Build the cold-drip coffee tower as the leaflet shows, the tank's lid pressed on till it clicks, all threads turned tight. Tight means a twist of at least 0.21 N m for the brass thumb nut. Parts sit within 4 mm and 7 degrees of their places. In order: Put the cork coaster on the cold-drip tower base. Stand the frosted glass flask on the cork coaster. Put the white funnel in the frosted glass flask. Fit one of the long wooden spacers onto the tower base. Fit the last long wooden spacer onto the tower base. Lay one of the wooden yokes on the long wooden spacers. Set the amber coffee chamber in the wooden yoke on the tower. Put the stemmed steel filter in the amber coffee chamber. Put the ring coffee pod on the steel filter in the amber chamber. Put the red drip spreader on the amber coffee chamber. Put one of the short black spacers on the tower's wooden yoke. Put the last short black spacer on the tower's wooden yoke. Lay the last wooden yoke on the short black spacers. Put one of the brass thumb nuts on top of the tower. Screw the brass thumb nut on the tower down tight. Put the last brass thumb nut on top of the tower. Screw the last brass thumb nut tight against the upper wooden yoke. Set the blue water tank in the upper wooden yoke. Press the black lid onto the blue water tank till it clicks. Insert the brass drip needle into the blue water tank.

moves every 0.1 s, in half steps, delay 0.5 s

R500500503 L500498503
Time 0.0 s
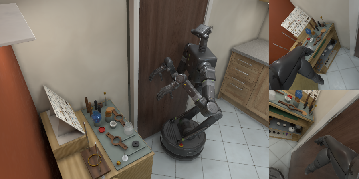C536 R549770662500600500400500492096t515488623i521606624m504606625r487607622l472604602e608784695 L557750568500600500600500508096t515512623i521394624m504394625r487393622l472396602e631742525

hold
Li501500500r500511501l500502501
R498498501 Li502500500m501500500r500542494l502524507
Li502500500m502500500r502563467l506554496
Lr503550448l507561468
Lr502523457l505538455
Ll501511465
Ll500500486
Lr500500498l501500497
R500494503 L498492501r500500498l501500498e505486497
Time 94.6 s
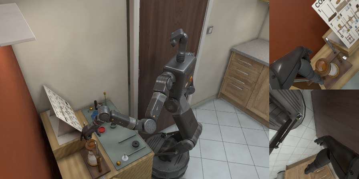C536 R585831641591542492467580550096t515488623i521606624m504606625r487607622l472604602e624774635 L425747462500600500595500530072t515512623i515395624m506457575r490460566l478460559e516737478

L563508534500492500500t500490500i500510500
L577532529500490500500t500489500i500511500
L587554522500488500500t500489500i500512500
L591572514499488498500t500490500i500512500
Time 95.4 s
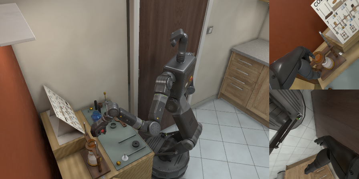C536 R585831641591542492467580550096t515488623i521606624m504606625r487607622l472604602e625774635 L440748468499600500593500537033t515488625i515424626m506457575r490460566l478460559e524744480

L582586501499490498500t500497499i501508498m500500499r500500499
L574586501500490500500t500499500i500501500r500500499
L567582501500490500500t500498499i500501499
L548568502t501490498i501506498m500500499r500500499l501500499
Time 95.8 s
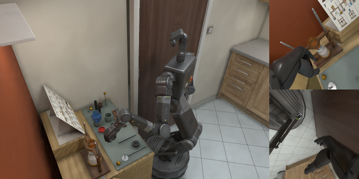C536 R585831641591542492467580550096t515488623i521606624m504606625r487607622l472604602e624774635 L458764469500600500589500545015t515476625i516436626m506457575r490460566l478460559e542757487

L531552502500496500500t500498500i500499500m500500501r500500501l501501500
L514530502500498500500t500499500i500501500m501500500r500500501
L504514502t500496499i500504499m500500498r500499498l500500498
Lt499501501i499497501m500499500r500499500l500500501
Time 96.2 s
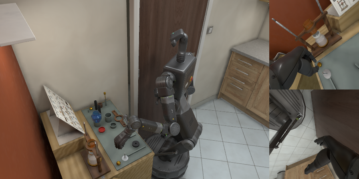C536 R585831641590542492467580550096t515488623i521606624m504606625r487607622l472604602e624775635 L473781469500600500586500551007t515470624i516441625m506457574r490460566l478460559e561763498

Lm500500501r500500501l500500501
hold
Lt500501500
hold
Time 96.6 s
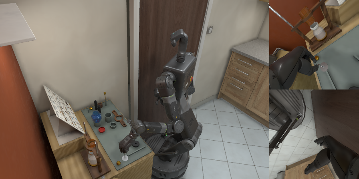C536 R585831641591542492467580550096t515488623i521606624m504606625r487607622l472604602e624775635 L479790469500600500585500553001t516466624i516443624m506457574r490460566l479461559e570765506

hold
hold
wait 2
L498504501499498498500
L500510500
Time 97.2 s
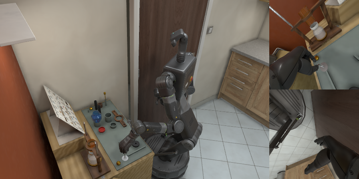C536 R585831641591542492467580550096t515488623i521606624m504606625r487607622l472604602e624775635 L479790469500600500585500553003t515467624i516440625m506457574r490460566l479461560e570765506

L500522500
L501532502
L500530503
L500520503t500497500i500503500
L500510503t500495500i500505500
L500504503i501505500
Lt500495500i501506500
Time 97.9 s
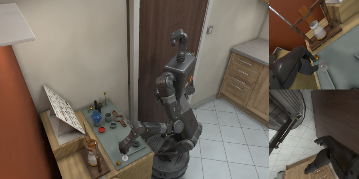C536 R585831641591542492467580550096t515488623i521606624m504606625r487607622l472604602e624775635 L479793469500600500584500554003t515467624i516440625m506457574r490460566l479461560e570766507

Lt501497499i501504499r500500499
Lt501493497i501508496m500500497r500500497l500500498
Lt501492497i501509496l501500497
Lt501490497i502510497m500500497r500500497
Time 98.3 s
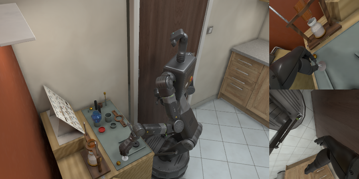C536 R585831641591542492467580550096t515488623i521606624m504606625r487607622l472604602e624775635 L479798469500600500584500554000t515464624i516442626m506457574r490460566l479461560e570767509

L500498503m500500497r500500497l501499497
Lm500500497r500500497
Lm500500497r500500497l500500498
Lm500500497r500500497l500500498
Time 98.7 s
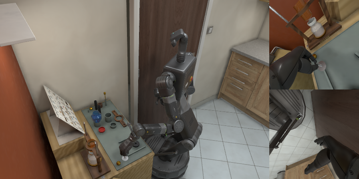C536 R585831641591542492467580550096t515488623i521606624m504606625r487607622l472604602e624775635 L479798469500600500584500554000t515463624i516444626m506457574r490460565l479461559e570767509

Lt501492498i500508497m500500497l500500498
L500488503t501495499i500505498m500500497r499499498l500499498
L500476503m500499499r499498500l500499499
L494464502500502500500m500499501l500499501
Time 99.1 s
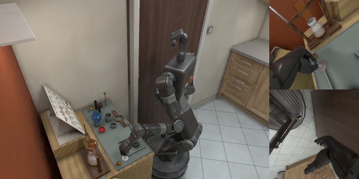C536 R585831641591542492467580550096t515488623i521606624m504606625r487607622l472604602e624775635 L479798469500600500584500554000t515463624i517445626m506457569r490460561l479460556e570767509

L487456502m500500502r500499501
L468440503500504500500
L452424505500506500500
L437408505500510500500
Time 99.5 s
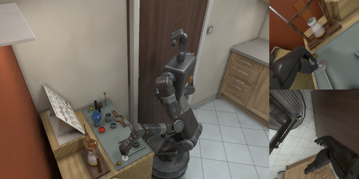C536 R585831641591542492467580550096t515488623i521606624m504606625r487607622l472604602e624775635 L479797469500600500584500554000t515463625i516445626m507456566r490460559l479460553e570767509

L432400504500510500500
L427396505500510500500
L427396505500510500500
L427396505500510500500
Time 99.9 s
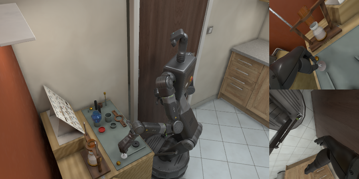C536 R585831641591542492467580550096t515488623i521606624m504606625r487607622l472604602e624775635 L477790469500600500585500553000t515463625i516444626m507456567r490458559l478459554e567765504

L427396505500510500500t501493498
L427398505500510500500i501506498
L425398505500510500500
L420404498498510501500i501507498m500500499
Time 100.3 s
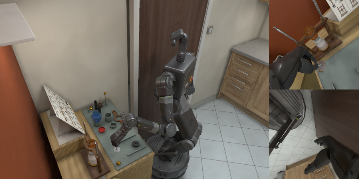C536 R585831641591542492467580550096t515488623i521606624m504606625r487607622l472604602e624775635 L464771469500600500588500547000t515463625i516444626m507456567r490458559l478459554e552761493

L416416489498512501500
L415446474500512503500r500500499l500500499
L422478467501510502500t502492497i501508497
L442510470500508500500t502491497i501509497m500499498r500499498
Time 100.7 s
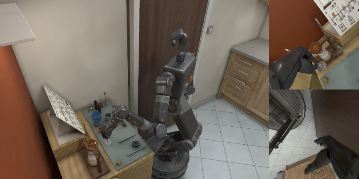C536 R585831641591542492467580550096t515488623i521606624m504606625r487607622l472604602e624775635 L450752469501600500591499541000t515463625i516444626m507456567r490458559l478459554e533751483

L463526480498506501500i501510497l500500499
L483526493t501491497m500499498r500499498l500499498
L493514500m500500498
hold
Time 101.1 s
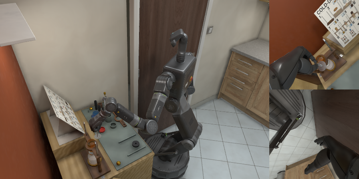C536 R585831641591542492467580550096t515488623i521606624m504606625r487607622l472604602e624775635 L434736467500600500594500534000t515463625i516444626m507456566r490458559l478459554e517736477

L500500503
hold
hold
hold
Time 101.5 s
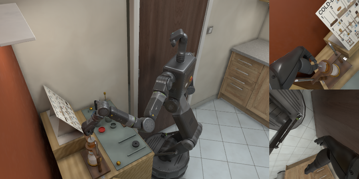C536 R585831641591542492467580550096t515488623i521606624m504606625r487607622l472604602e625775635 L425739462500600500595500530000t516463624i516444626m507455564r490457557l478459552e513732476

L501506502500500503500e510504497
L501516502497500507500
L501528502497500507500
L500534503
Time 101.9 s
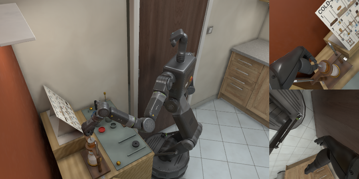C536 R585831641591542492467580550096t515488623i521606624m504606625r487607622l472604602e625775635 L425740462500600500595500530000t515463624i516445626m507455563r490457556l478458551e514733477

L500544503
L500550503
L500554503
L500554503
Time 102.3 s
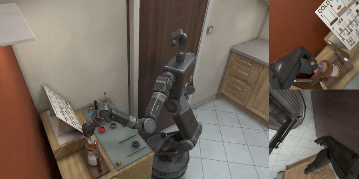C536 R585831641591542492467580550096t515488623i521606624m504606625r487607622l472604602e625774635 L425742462497600499595503530000t515463624i516445626m507455563r490457556l478458551e515734476

L500542503
L500528503
L500512503
hold
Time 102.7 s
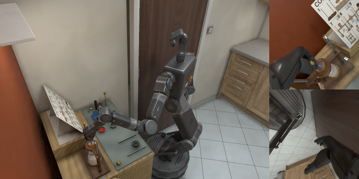C536 R585831641591542492467580550096t515488623i521606624m504606625r487607622l472604602e625774635 L425751461496600499595504530000t515463624i516445626m507455563r490457556l478458551e518739478

hold
hold
L500496503t500493498i501507497
L500494503t500498499i500502499
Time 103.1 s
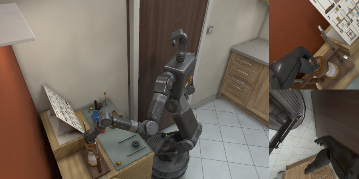C536 R585831641591542492467580550096t515488623i521606624m504606625r487607622l472604602e624774635 L425759461496600499595504530000t515463624i516445626m507455563r490457556l478458551e520743480

Lt500501500i500499500
L500494503i500499500
L500486503t501502500i500498500
L500474503t501502500i500498500
L498456504t500504500i499496500
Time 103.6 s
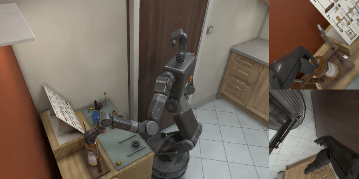C536 R585831641591542492467580550096t515488623i521606624m504606625r487607622l472604602e625774635 L425759461496600499595504530000t515463624i516445626m507455563r490457556l478458551e521743480

L498444504t499502500i499496500m500500502r500501502l501502502
L498446504m500501507r500503504l500501503
L500460503i500499500m500500505r500502506l501502505
L500478503m500500503r500501504l500500504
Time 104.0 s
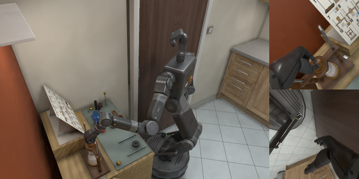C536 R585831641591542492467580550096t515488623i521606624m504606625r487607622l472604602e625774635 L425758461496600499595504530001t515465624i516443626m507455563r490457556l478458551e520743480

Lm500501504l500500502
Lm499501505r500500502l500500502
Lr500500502
Lm500500502r500500502
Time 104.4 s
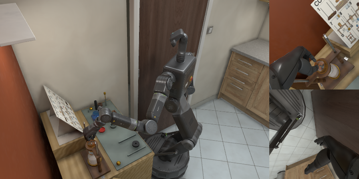C536 R585831641591542492467580550096t515488623i521606624m504606625r487607622l472604602e625774635 L425749461496600499595504530005t515467624i515439626m507456566r490459558l478459553e518739478

Lt500501500i500498500m500500502l500500501
Lt500510502i500487502m500499512
Lt500526502i502474502m498490532r500500501
Lt500538500i505467500m499463547
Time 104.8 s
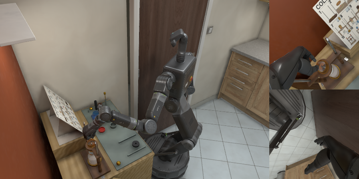C536 R585831641591542492467580550096t515488623i521606624m504606625r487607622l472604602e624774635 L425747461496600499595504530005t515467624i515438626m507457572r490460563l478460557e517738478

Lt501532497i505469496m500442537r500500501l501500501
Lt500521496i506481496m501455518
Lm502474502l501501501
Lm501488499
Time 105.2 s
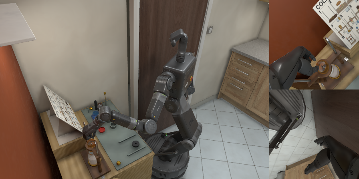C536 R585831641591542492467580550096t515488623i521606624m504606625r487607622l472604602e625774635 L425747461496600499595504530015t515473626i515430627m506457581r490460565l478460558e517738478

hold
hold
hold
hold
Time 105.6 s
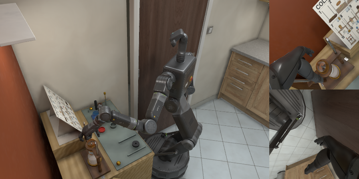C536 R585831641591542492467580550096t515488623i521606624m504606625r487607622l472604602e625774635 L425747461496600499595504530096t515510623i522395625m505403626r490460566l479460559e517738478

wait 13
L500488503t500490502i500504501m500505500
L503480505500502500500t500485502i500509501m500510500
L516478513500508500500t500484501i500512501m500513500
L532484524500514500500t500488500i500512500m500513500
L542494539500518500500t500490500i500511500m500512500
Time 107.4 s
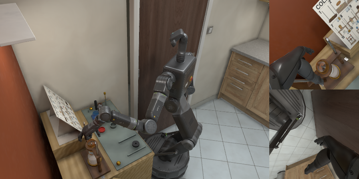C536 R585831641591542492467580550096t515488623i521606624m504606625r487607622l472604602e625774635 L425747461496600499595504530096t515512623i523394624m506394625r490460566l479461560e517738478

L544500552499524498500t500494500i500510500m500510500
L533512577499530498500t500492500i500501500m500502500l500500499
L518518600500536497500t500499500i501501500m500501500l499500500e519520509
L502526616500538497500m500501500l500499500e509516509
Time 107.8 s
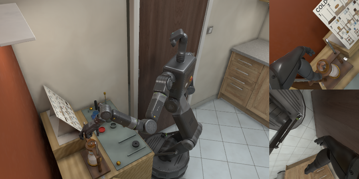C536 R585831641591542492467580550096t515488623i521606624m504606625r487607622l472604602e625774635 L427744463496600499596504527076t515496625i523405626m506405625r490460566l479461560e517737478

L492528623499538498500t501497500i500504500m500504500r500500499l500500499e499510508
L485532624500538500500t500501500i500502500m500502500r500500501l501500500
L482530623502538499500t500499500r499500500
L479530623502538499500t500503500i500501500r500500501l500500501
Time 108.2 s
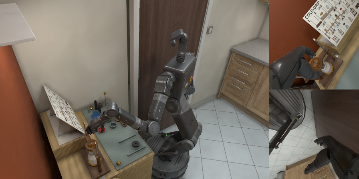C536 R585831641591542492467580550096t515488623i521606624m504606625r487607622l472604602e625774635 L434745474496600499599504510058t515487625i523414626m506415625r490460566l479461559e522742479

L479528623500536500500t500502500
L478530624500536500500
L478530624500536500500
L477530622502538499500
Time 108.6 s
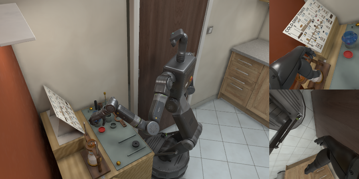C536 R585831641591542492467580550096t515488623i521606624m504606625r487607622l472604602e624775635 L433751497497600499599503484055t515487625i524417626m506418625r490460566l479461559e522745481

L478530621502538499500
L478528621500536500500
L477530622500536500500
L477530622500536500500
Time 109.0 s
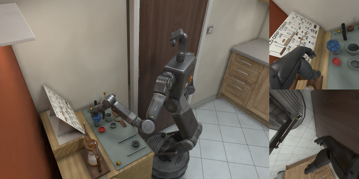C536 R585831641591542492467580550096t515488623i521606624m504606625r487607622l472604602e624775635 L429757521498600500592502460056t515489625i524417626m506417625r490460566l479461560e516744483

L478530624500536500500e445518578
L478530624500536500500
L478530624500538500500
L478530621500536500500
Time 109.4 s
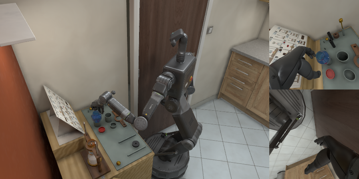C536 R585831641591542492467580550096t515488623i521606624m504606625r487607622l472604602e625774635 L425763544498600500579501439056t515489625i524418626m506417625r490460566l479461560e506743489

L478532621503536500500
L480536620501536502500
L482540619500536500500
L484548612500536500500
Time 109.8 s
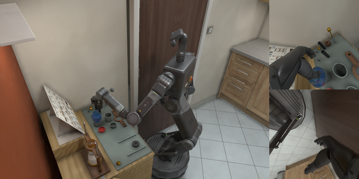C536 R585831641591542492467580550096t515488623i521606624m504606625r487607622l472604602e625775635 L421770567499600500562500421056t515489625i524418626m506417625r490460566l479461560e495746503

L483556603500534500500
L487562578500526500500
L493562552500518500500
L497548524501510502500
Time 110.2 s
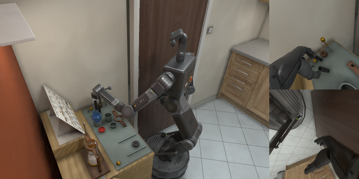C536 R585831641591542492467580550096t515488623i521606624m504606625r487607622l472604602e625775635 L416777591500600500540500408056t515489625i524418626m506417625r490460566l479461560e486746522

L499528508501506502500
L500512500
hold
hold
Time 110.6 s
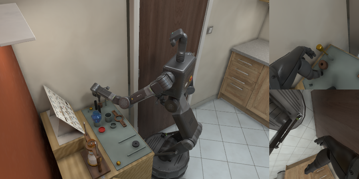C536 R584832641591542492468580550096t515488623i521606624m504606625r487607622l472604602e624775635 L413788609501600500521499402056t515489625i524418626m506417625r490460566l479461560e480742542

hold
hold
hold
L503498500
